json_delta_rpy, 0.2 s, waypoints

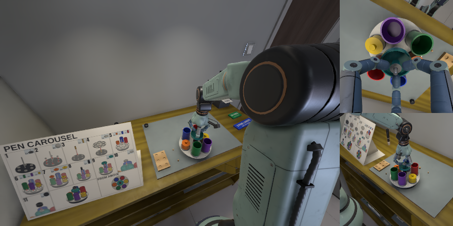R 399 -137 151, 0 0 -100, 11 99 0, 28, tips 0 -24 133, 18 11 132, -18 10 133. Base. Camera 51 177 649, 72 -30 -62, -38 -93 0

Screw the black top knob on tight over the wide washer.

{"arm": {"position": {"x": 0.1, "y": 0.0, "z": 0.0}, "grip": 0.31, "thumb": {"thumb_x": 0.0, "thumb_y": -5.8, "thumb_z": 0.4}, "index": {"index_x": 7.3, "index_y": 4.5, "index_z": -0.1}, "middle": {"middle_x": -7.3, "middle_y": 4.5, "middle_z": 0.0}}, "base": {"forward": -0.1, "left": 0.1, "turn_left": 0.0}}
